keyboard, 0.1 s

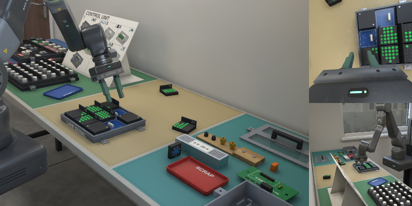R -119 452 1146, 34 90 -26, -75 10 -66, 42. Base. Camera 1327, 2 38 93, 100 -5 0

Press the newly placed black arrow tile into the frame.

> d3 r10 w4 q1 x20
